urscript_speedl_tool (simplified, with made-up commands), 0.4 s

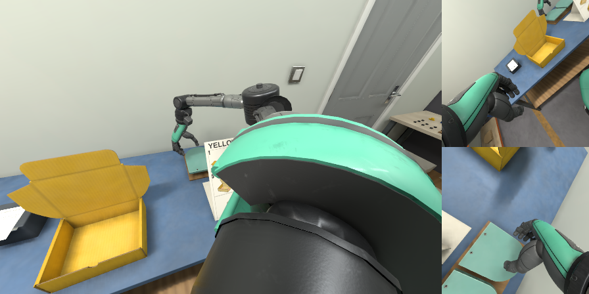R -125 463 590, 46 87 16, -82 49 -30, 64, tips 15 7 125, 21 87 126, 4 87 125, -12 87 121, -28 89 109. L -506 233 -198, 0 100 0, 16 0 -99, 26, tips 15 -26 124, 21 -67 125, 4 -68 125, -13 -68 121, -27 -70 109. Base. Head -64 36. Camera 588, 3 60 80, 100 -5 0

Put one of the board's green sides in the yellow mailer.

right: speedl(in_tool([0.000, 0.012, 0.021, 0.00, 0.00, 0.00]), a=5)
right: rq_move(84)
right: set_thumb([0.000, 0.000, 0.000])
right: set_index([0.000, 0.000, 0.000])
right: set_middle([0.000, 0.000, 0.000])
right: set_ring([0.000, 0.000, 0.000])
right: set_little([0.000, 0.000, 0.000])
left: speedl(in_tool([0.000, 0.000, 0.000, 0.00, 0.00, 0.00]), a=5)
left: rq_move(186)
left: set_thumb([0.000, 0.000, 0.000])
left: set_index([0.000, 0.000, 0.000])
left: set_middle([0.000, 0.000, 0.000])
left: set_ring([0.000, 0.000, 0.000])
left: set_little([0.000, 0.000, 0.000])
set_base([0.000, 0.000, 0.000])
set_head([0.00, 0.00])
